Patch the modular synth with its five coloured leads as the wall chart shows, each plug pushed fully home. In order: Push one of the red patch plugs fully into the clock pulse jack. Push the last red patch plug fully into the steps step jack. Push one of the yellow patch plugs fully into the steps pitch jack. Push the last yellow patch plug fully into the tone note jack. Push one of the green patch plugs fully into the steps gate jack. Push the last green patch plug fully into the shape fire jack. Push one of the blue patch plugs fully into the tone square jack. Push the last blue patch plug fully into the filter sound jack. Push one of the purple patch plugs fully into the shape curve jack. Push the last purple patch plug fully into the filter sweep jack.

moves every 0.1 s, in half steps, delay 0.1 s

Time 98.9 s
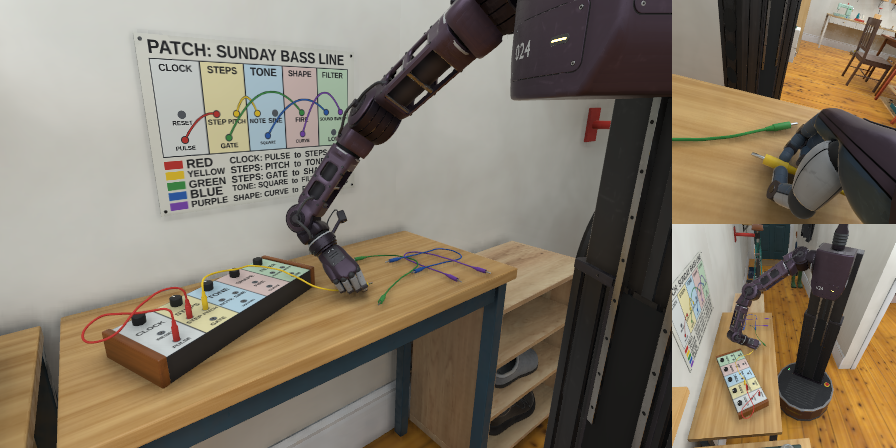C517 R514591438543588518539500408000t515528590i516545591m506537556r492534550l482534545e522499448

R502444499m500500498r500501498
R501454498t501506498i501495497l500501499
R501472498t501507497i501494496m500501499l500501499
Rt500505498i500496498r500501499
hold
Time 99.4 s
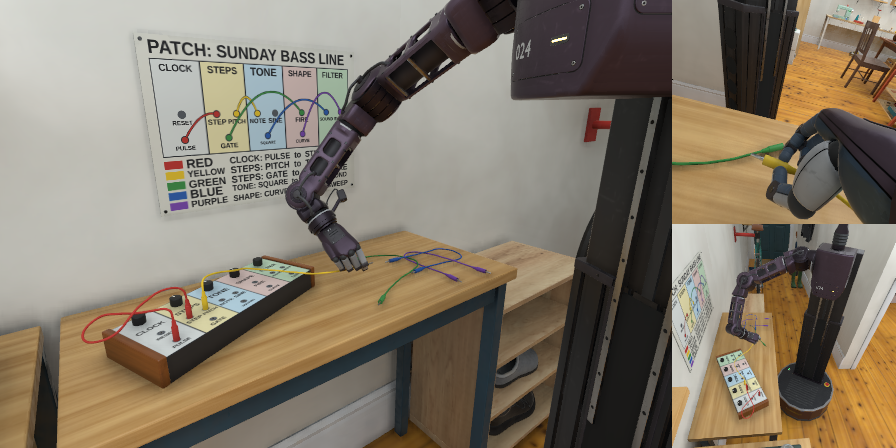C517 R514581438543588518539500408001t515528590i516545591m506537553r492534548l482534543e524492454

Ri501496498
Rr499501499
R499496498
R491488497497502505500
R481476491495506512500
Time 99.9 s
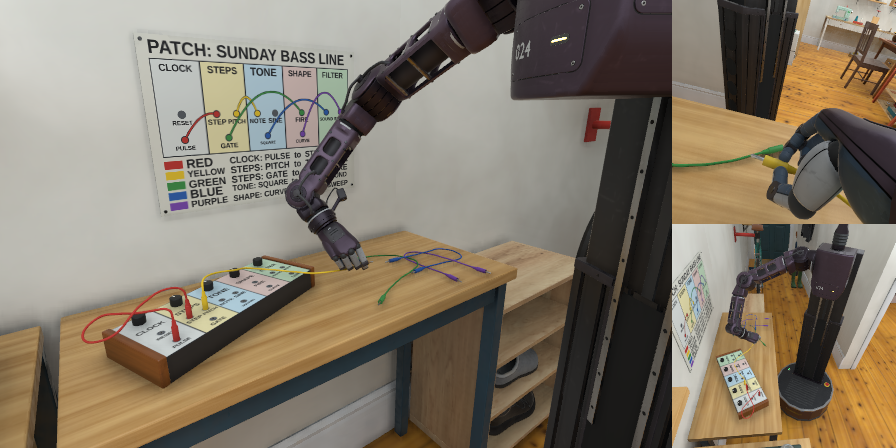C517 R514580438543588518539500408001t514528590i516546591m506538553r491536547l482535543e524491455

R466460483491512526500
R453450476487516535500
R448452472486518544500t501506498i501495497
R449460467485520546500t501507497i501494496
R452470466488522550500t501508496i501493495
